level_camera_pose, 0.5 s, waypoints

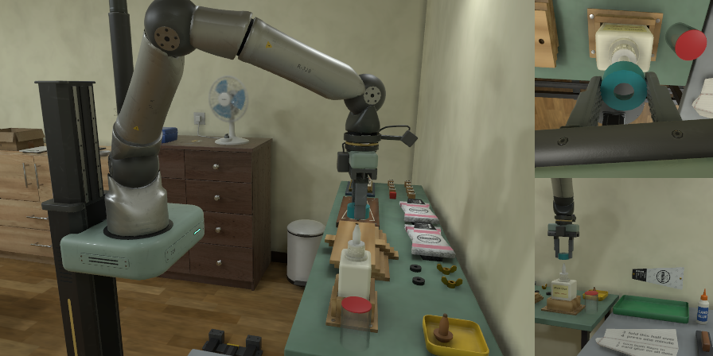R 182 241 749, 0 100 0, -11 0 -99, 42. Camera 466, 0 23 97, 100 0 0
R545560437500600500489500401042

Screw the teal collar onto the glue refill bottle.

R545572437500600500489500401032
